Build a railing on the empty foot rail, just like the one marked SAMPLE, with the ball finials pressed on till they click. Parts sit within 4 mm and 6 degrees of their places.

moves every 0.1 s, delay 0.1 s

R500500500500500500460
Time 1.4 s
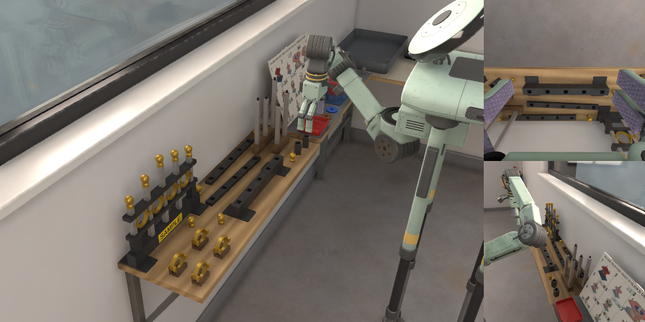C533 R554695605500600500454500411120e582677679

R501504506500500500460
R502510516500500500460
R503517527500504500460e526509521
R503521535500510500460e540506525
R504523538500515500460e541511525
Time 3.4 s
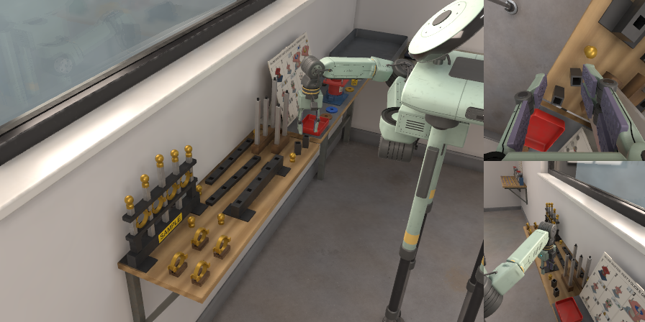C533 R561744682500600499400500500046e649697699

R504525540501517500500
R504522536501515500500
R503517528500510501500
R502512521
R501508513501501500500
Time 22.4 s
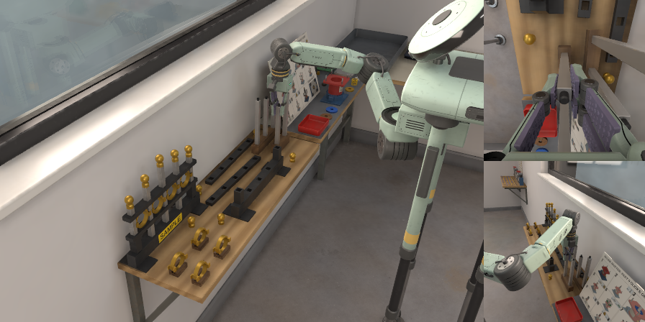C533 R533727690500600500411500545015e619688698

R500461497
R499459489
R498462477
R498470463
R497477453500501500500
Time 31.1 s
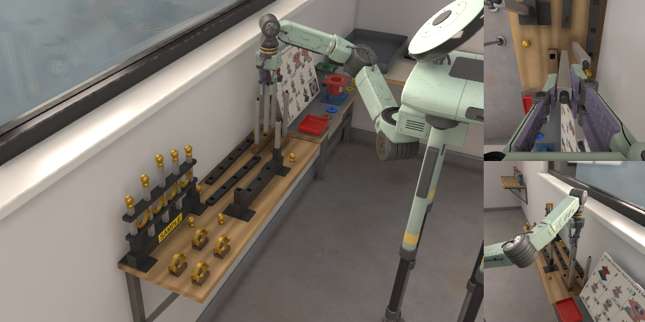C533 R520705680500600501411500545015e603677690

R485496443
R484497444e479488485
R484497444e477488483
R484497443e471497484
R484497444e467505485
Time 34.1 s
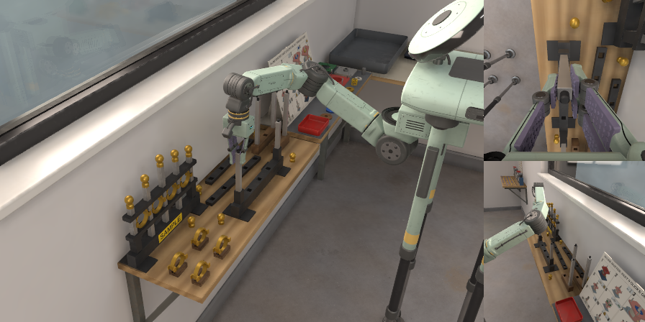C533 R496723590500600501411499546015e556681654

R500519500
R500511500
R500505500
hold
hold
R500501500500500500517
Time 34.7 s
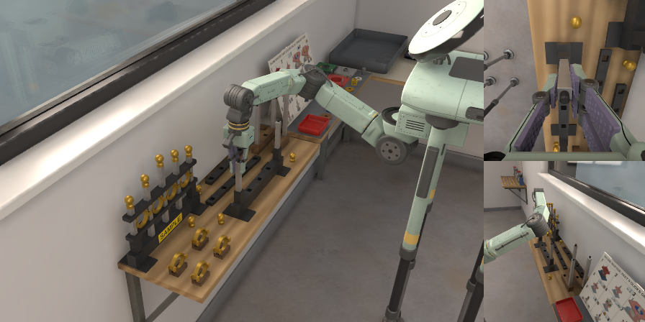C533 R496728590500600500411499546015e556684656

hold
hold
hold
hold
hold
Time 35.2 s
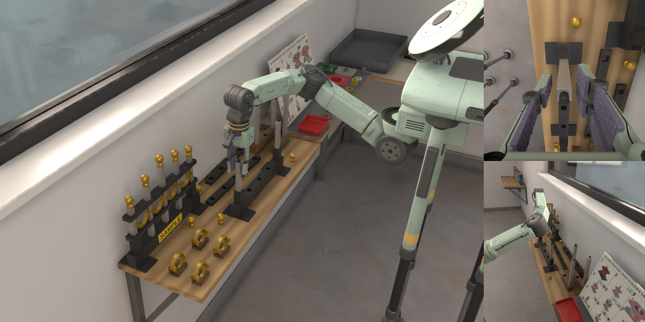C533 R496728590500600500411499546032e556684656

R500495500
R500487500
R502485503
R504490507
R505503516
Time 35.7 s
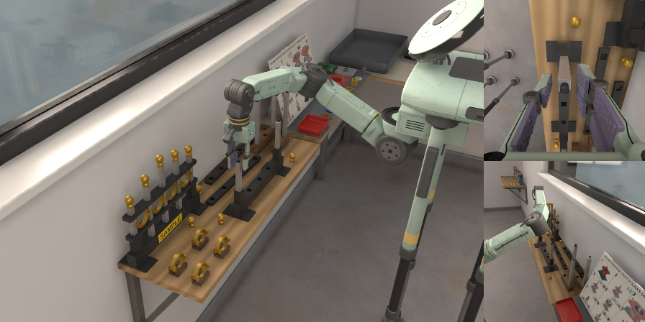C533 R497724592499600500411499546032e557682656

R505516527500501500500
R502525537499502500514
R498530543
R495534544500501499500
R495536543
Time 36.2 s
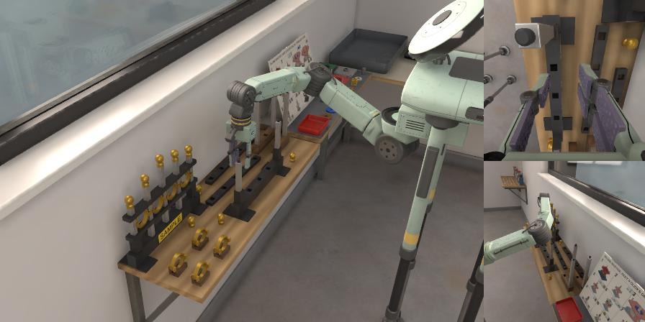C533 R496739612500600500412500548046e564689670

R494536542500501500500
R493536542500502500500
R492536541
R492535540501502500500
R494529533
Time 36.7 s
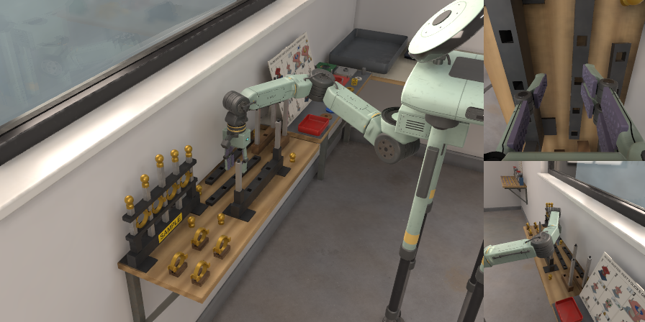C533 R493756632500600500413500550046e569699680

R496520523
R497511514500500501500
R498504506
hold
hold
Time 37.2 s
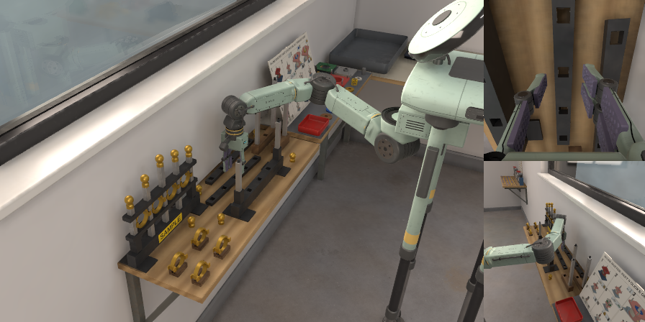C533 R491762639500600500414500550046e571702683

hold
R501507499
R501515498
R501519499
R500517500
R500513500
R500509500
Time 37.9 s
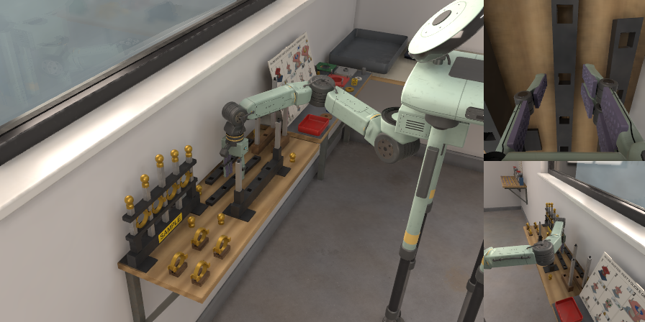C533 R492769638500600500414500550046e570706683

R500505500
hold
hold
R501500500500500500460
R500500500500500500460
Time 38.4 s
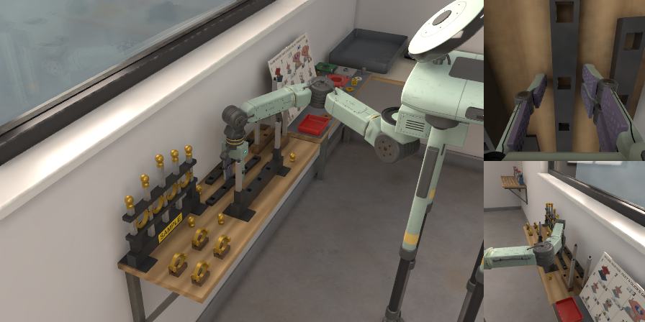C533 R492771639500600500414500550046e570707683

R500500500500500500460
R500500499500500500460
hold
hold
hold
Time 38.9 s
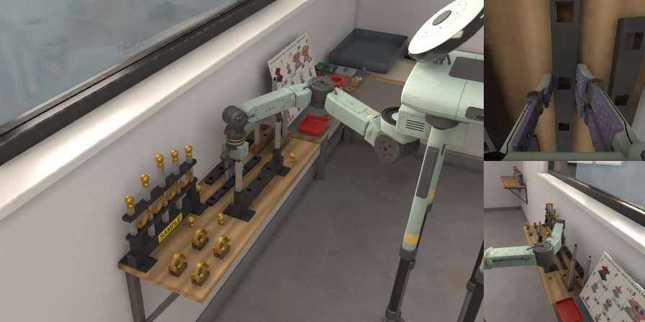C533 R492771638500600500414500550028e570706683

hold
hold
hold
R500486500
R502471499
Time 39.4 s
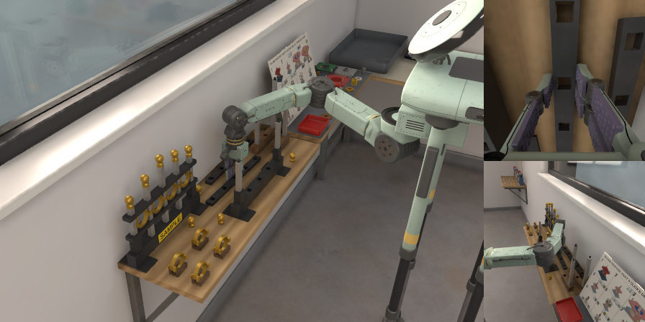C533 R492771638500600500414500550027e570706683

R505456496
R508448493500499499500
R510444492
R511443491500499500500
R512444491500499500500
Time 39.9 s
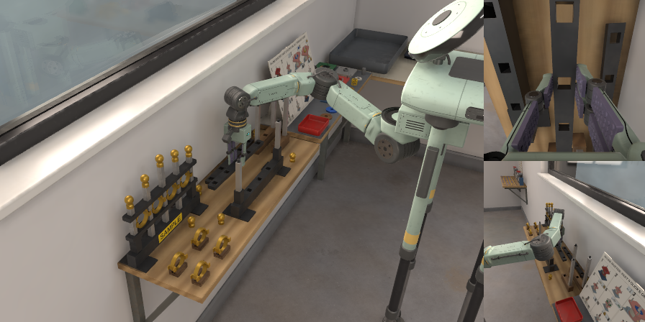C533 R495746635500600500413500549027e573693681

R514446490500498499500
R516446488
R518449486500499500500
R524459484500499500500
R528472482500498500500
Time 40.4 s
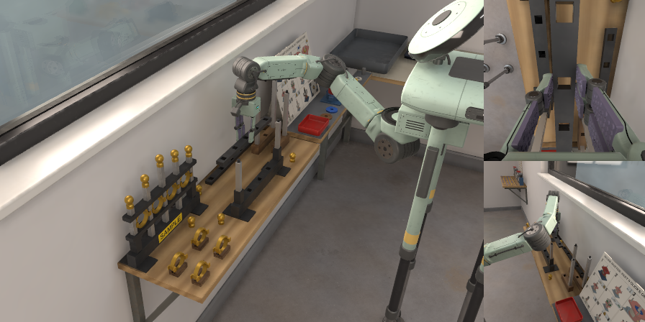C533 R505717628500600500412500547027e577680678

R525485484
R519494488
R510500494500500499500
hold
R500500500
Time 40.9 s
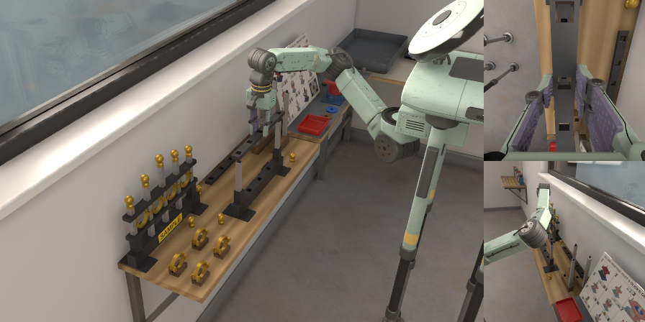C533 R514713623500600500411500546027e581677678

hold
R500500500
R500504501
R500509501
R500512501
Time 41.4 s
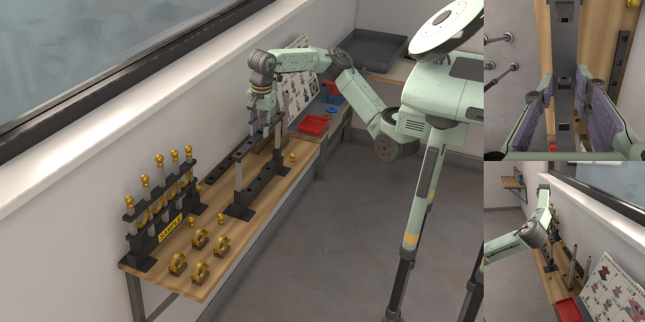C533 R514715624500600500411500546027e581678679

R500514500
R500521500
R500528500
R500532501
R500534500499500500500
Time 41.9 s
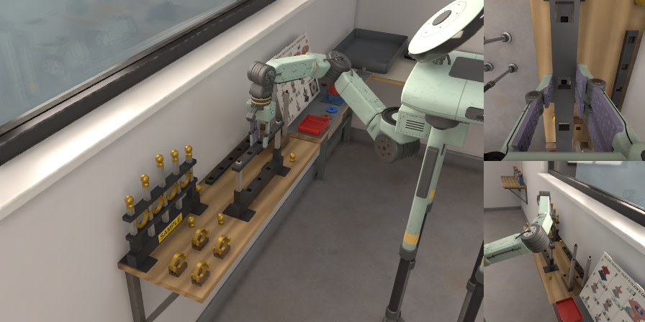C533 R513728624500600500411500546027e580683682

R500534500
R501533500
R500528500
R500522500
R500515500
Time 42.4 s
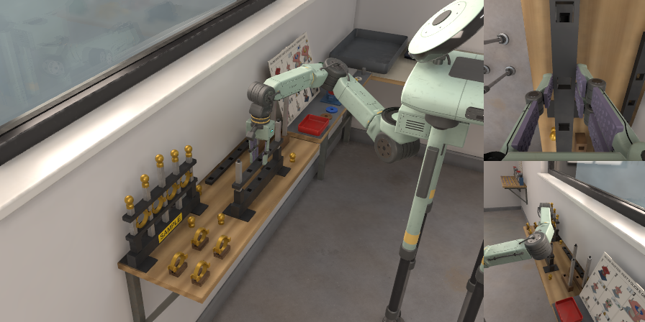C533 R513744624500600500411500546027e580690685

R501509500
R500504500
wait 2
R500502500500500499515
R500502500500500500512
hold
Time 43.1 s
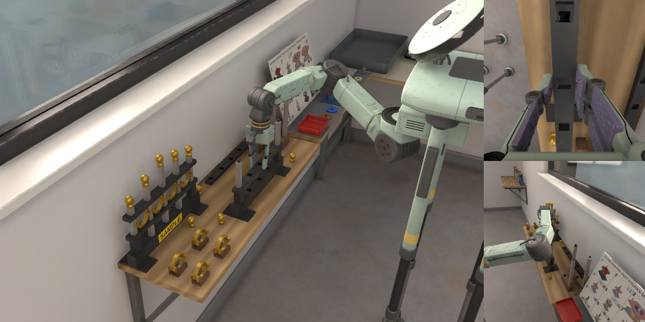C533 R513746624500600500411500546027e580691685

hold
hold
hold
hold
hold
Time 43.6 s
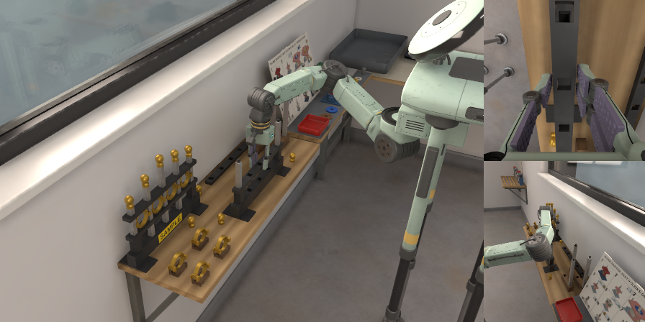C533 R513746624500600500411500546039e580691685

R500494500
R500486501
R499477508
R498470521
R497467535
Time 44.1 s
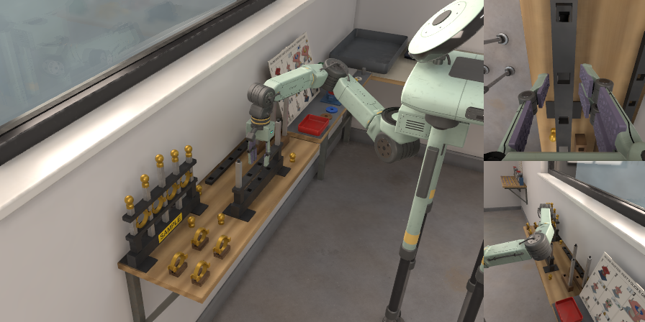C533 R513738628500600500411500546039e582688686

R496468544
R495471549500499499496
R495473551
R495474551
R494475552
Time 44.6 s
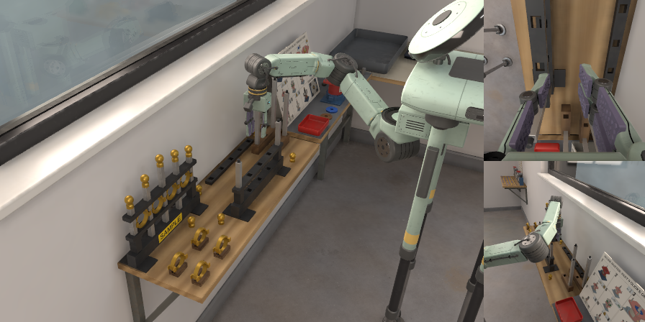C533 R510722653500600499411501545035e590685689

R495475553
R497477552
R501479553501499500500
R506483552
R510488544
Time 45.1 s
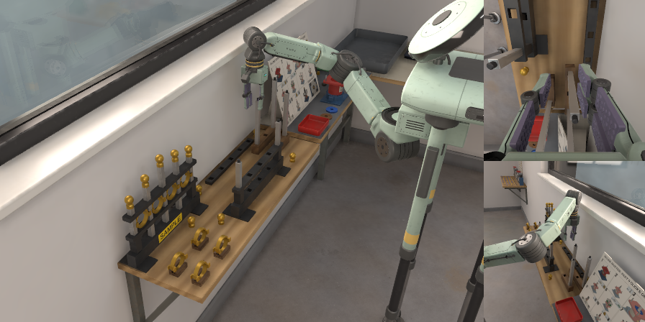C533 R509711678501600499410501544035e593683689

R510494532
R507498518
R503499507
R501500501501500500500
hold
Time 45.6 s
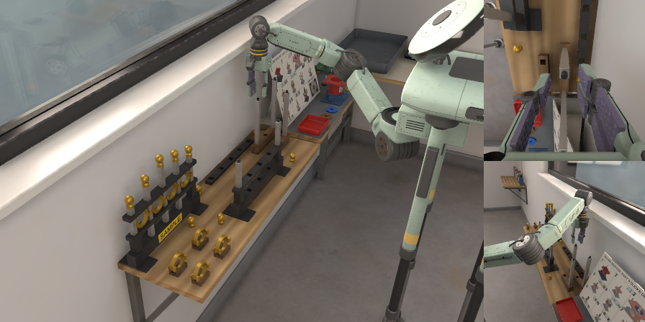C533 R513708690500600499410501544035e596683690

hold
R500510500
R500521500
R500530500
R499533500
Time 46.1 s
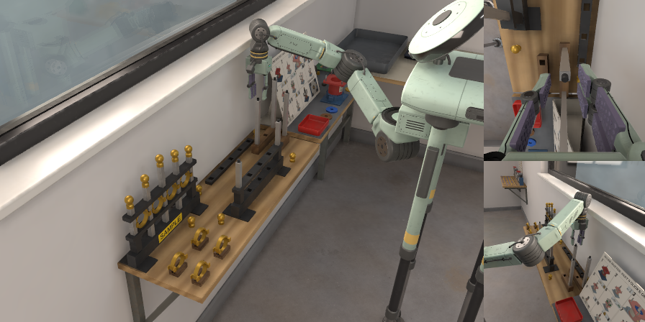C533 R513714690500600500410500544035e597686692

R500531500500501501500
R500527500
R500519500
R500513500
R500506500
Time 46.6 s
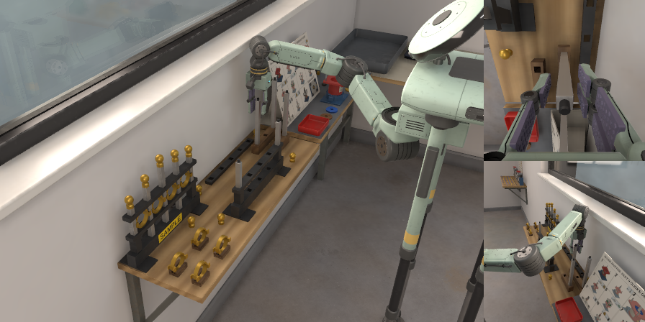C533 R513728689500600500411500545035e600692696

hold
hold
R500500500500499500464
hold
hold
hold
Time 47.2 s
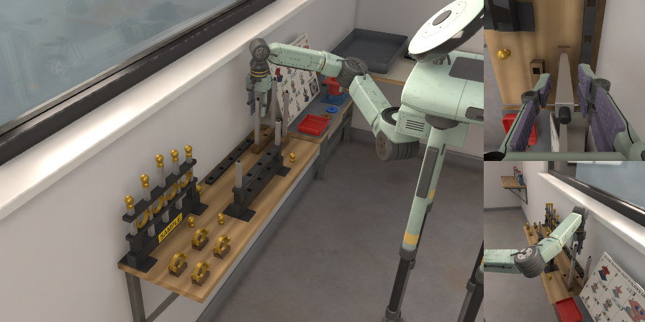C533 R513729690500600500410500544025e600692696

hold
hold
hold
hold
hold
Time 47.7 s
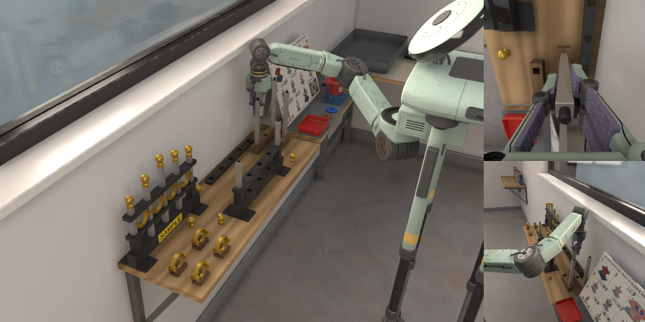C533 R513729690500600500410500544015e600692696

hold
R500490500
R500480500
R500471500
R500468499
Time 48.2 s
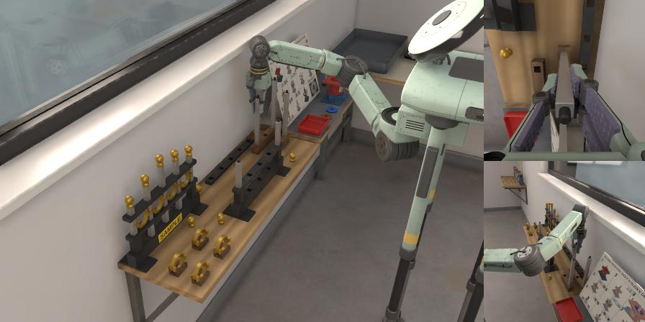C533 R513724690499600500410500544015e599689694

R499469494
R498474485
R497479470
R496482458
R495484449
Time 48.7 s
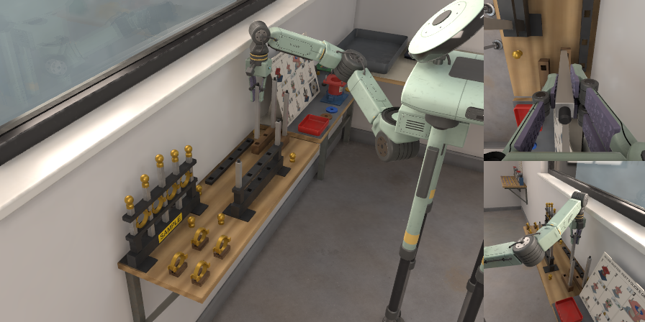C533 R512710681499600500410499544015e595682689

R495486448500501500500
R494488449
R494488447
R494488448
R494489448
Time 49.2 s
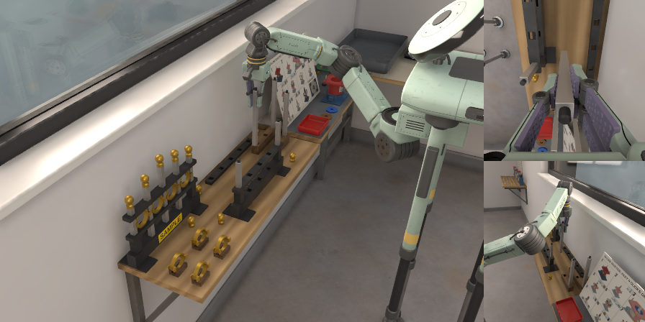C533 R509703653500600501411499545015e587675682

R494490447
R495491448500501500500
R495492447
R494495448
R494500450499500500500e472505479
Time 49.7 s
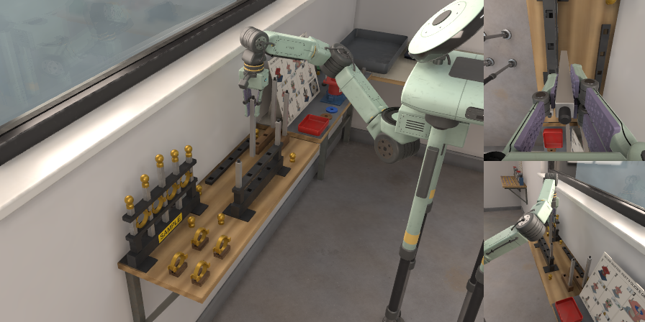C533 R507698626500600501411499546015e576670669

R494504454e473509481
R495505466
R497503477
R499502489
hold
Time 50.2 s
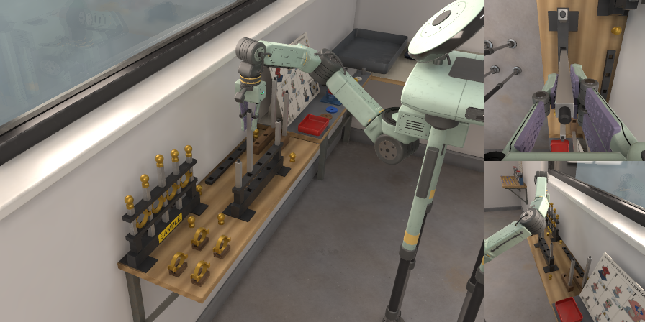C533 R505699607500600501411500546015e568672662

hold
hold
R501505500
R501510500
R500515501
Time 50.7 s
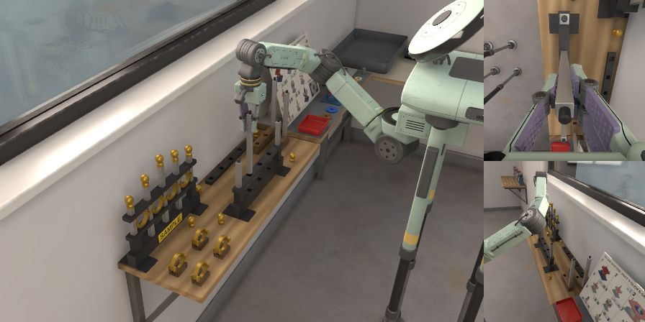C533 R505701607500600500411499546015e568673663

R500517500
R500525500
R500532500
R500536501
R500535500
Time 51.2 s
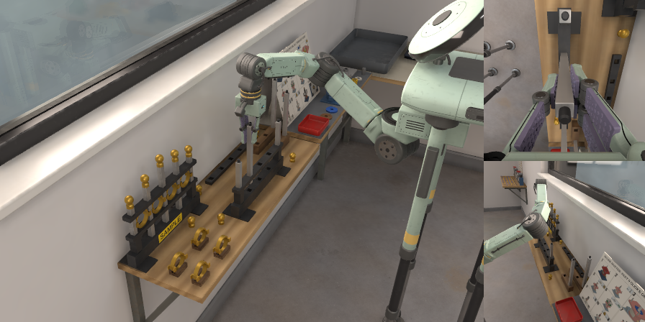C533 R505716607500600501411499546015e567679668

R500531500
R500525500
R500517500
R500510500
R500505500
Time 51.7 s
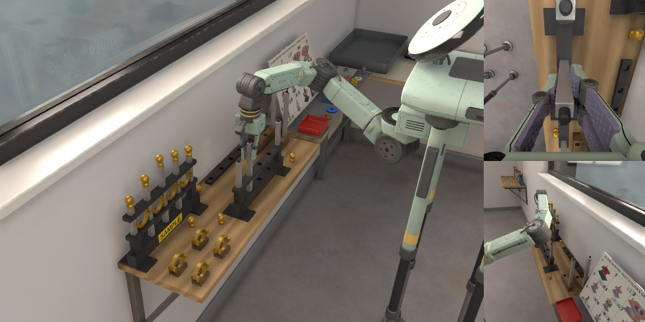C533 R505728607500600500411500546015e567684671

hold
hold
R500501500500500500517
hold
hold
hold
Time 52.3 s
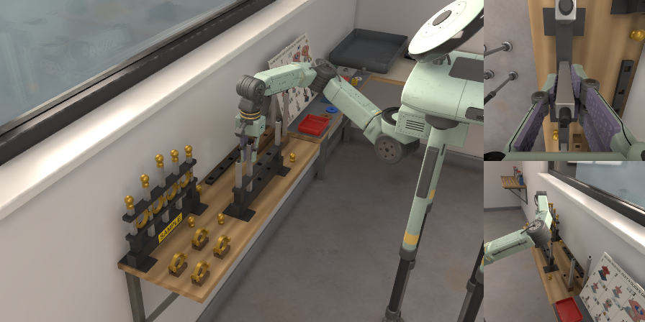C533 R505728607500600500411499546023e567684671

hold
hold
R500496500
R501489501
R503485505
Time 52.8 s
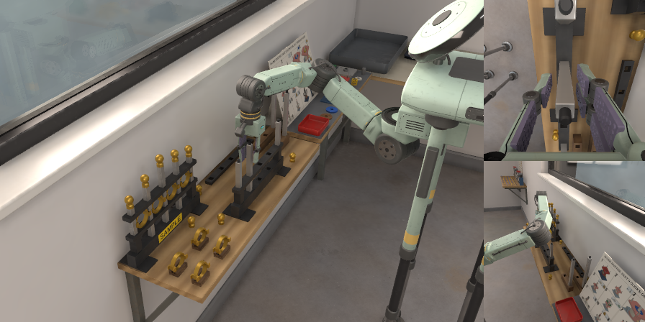C533 R505726607500600500411500546032e567683670

R505486512
R509488523
R514491537
R517492547
R516492550
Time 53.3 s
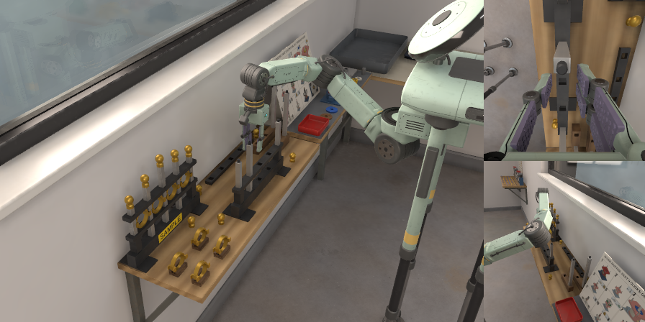C533 R510720622499600500411499546032e577682679

R513491552
R510489552
R508488552500500499504
R507487553
R508487552
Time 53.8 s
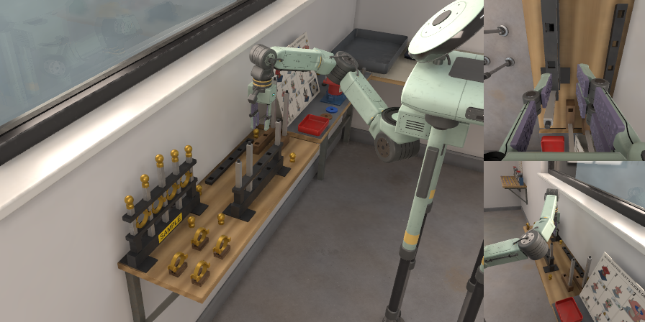C533 R515715647500600499411500546036e591684689

R509488552
R510489552
R510489553
R510489552
R510489552e517489500
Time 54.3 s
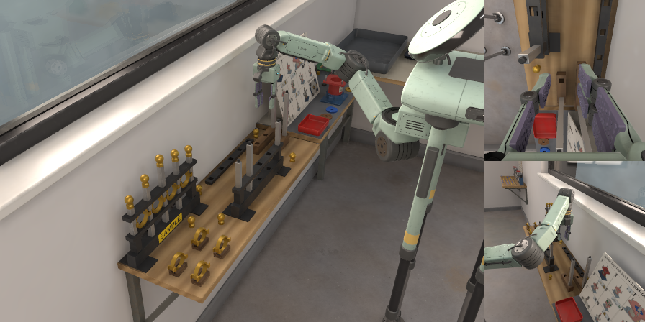C533 R520709675500600499411500546036e601685693

R509489552e515486498
R509489552
R509490552
R510491553
R512493551
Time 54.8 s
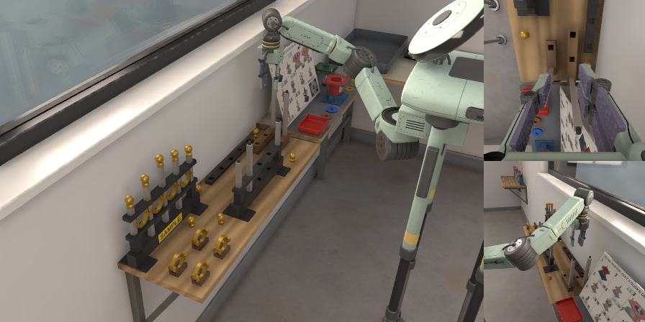C533 R525703705500600499411500546036e605681693

R513496550
R511499540
R508501528
R505502516
hold
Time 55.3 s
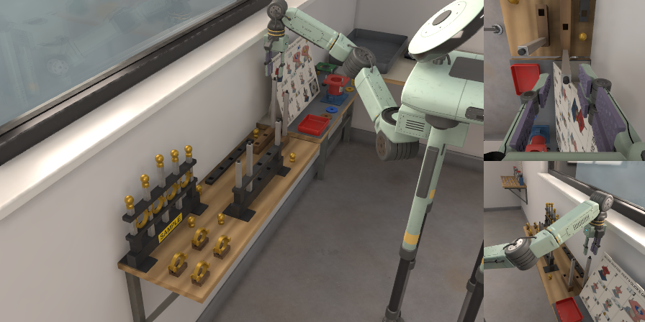C533 R530702723500600499411500546036e605682693

hold
hold
hold
R499509500
R499520500
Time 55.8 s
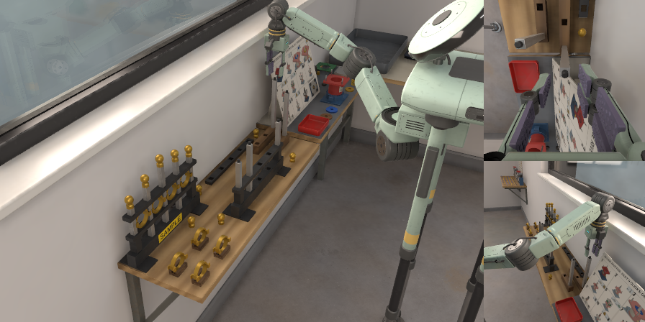C533 R530702724500600500411500546036e605682693

R499529500
R500533500
R500534500
R500533500500500500500
R500530500
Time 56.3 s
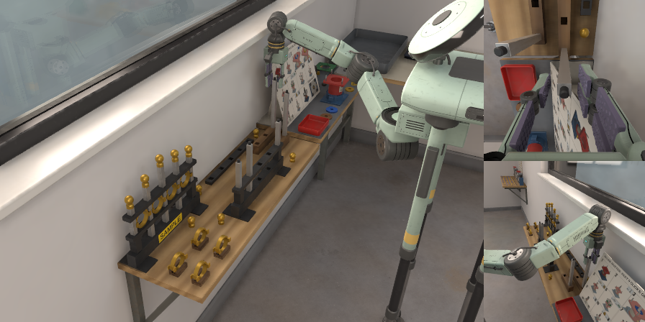C533 R530720724500600500411500546036e610691698

R500526500
R500518500
R500511500
R500505500
R500502500
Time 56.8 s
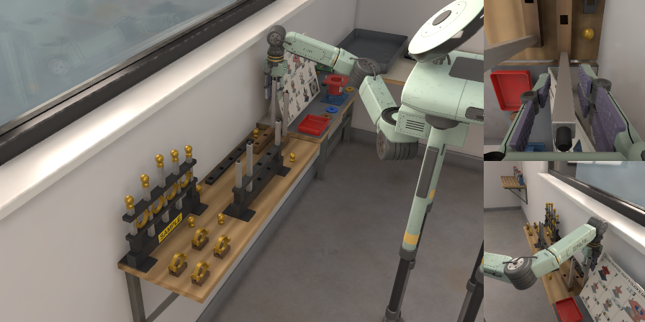C533 R530729724500600500411500546036e613695700

hold
R500500500500500500464
hold
hold
hold
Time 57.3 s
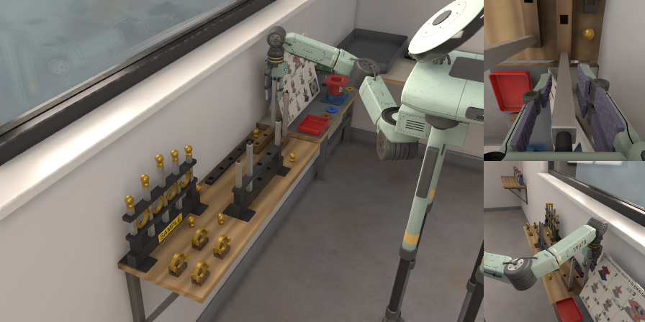C533 R530729724500600500411500546026e613695700

hold
hold
hold
hold
hold
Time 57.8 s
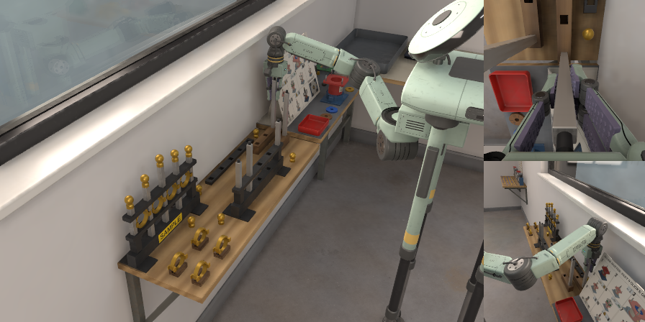C533 R530729724500600500411500546015e613695700

hold
R500489500
R500479500
R500470499
R500469498
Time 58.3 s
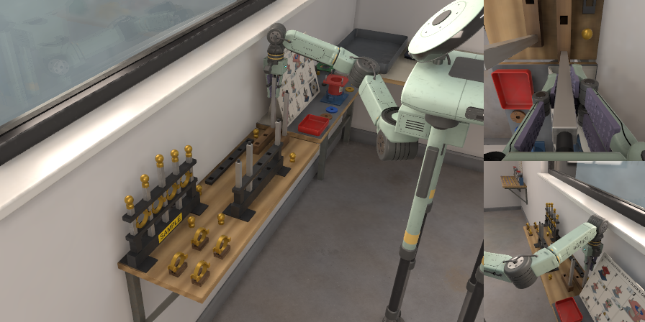C533 R530723724500600500411500546015e611691698

R498470492
R497475482
R494481467
R491484453
R490487446
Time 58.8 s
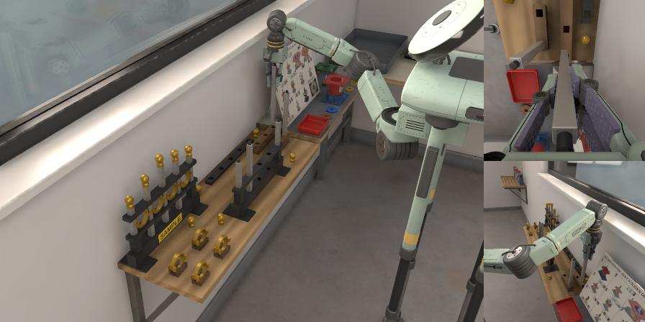C533 R528710713500600501411500546015e609685695

R490488446e496488493
R490489446
R490489445
R490489444
R490490445
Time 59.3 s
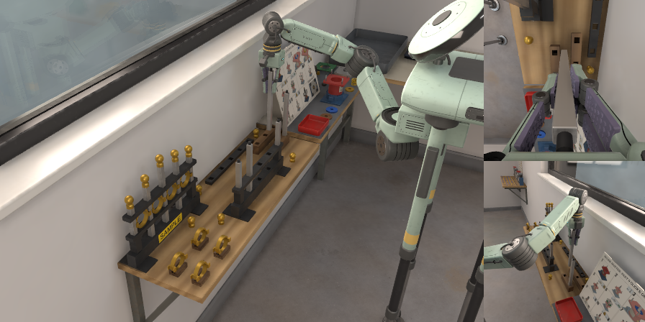C533 R523704685500600501411500546015e605678691

R490491445
R490491444
R490491445
R490492445
R489494444
